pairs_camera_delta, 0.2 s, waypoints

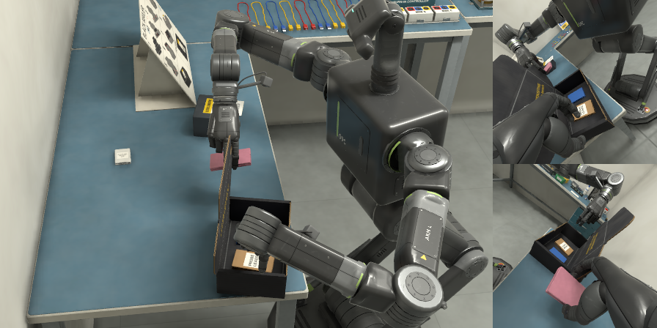R -38 -20 1618, -1 77 64, 1 64 -77, 51, tips 15 14 124, 24 80 126, 5 81 125, -10 43 56, -22 42 51. L 34 204 1379, -1 77 64, 0 64 -77, 34, tips 15 -22 124, 24 -71 125, 6 -71 125, -10 -40 66, -22 -40 59. Base. Camera 1175, 1 -77 -64

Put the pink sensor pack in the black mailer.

R: position x=+1 y=+0 z=-1 rotation rx=-0.1 ry=+0.5 rz=+0.6 grip=-15 thumb thumb_x=+1 thumb_y=+15 thumb_z=-2 index index_x=+0 index_y=-7 index_z=-1 middle middle_x=+1 middle_y=-7 middle_z=-2 ring ring_x=+0 ring_y=+0 ring_z=+0 little little_x=+0 little_y=+0 little_z=+0 | L: position x=-8 y=+46 z=+47 rotation rx=-0.1 ry=+0.9 rz=+0.7 thumb thumb_x=+0 thumb_y=+0 thumb_z=+0 index index_x=+0 index_y=+1 index_z=+0 middle middle_x=+0 middle_y=+0 middle_z=+0 ring ring_x=+0 ring_y=+0 ring_z=+1 little little_x=+0 little_y=+0 little_z=+0 | base forward=-1 left=+0 turn_left=+0.0
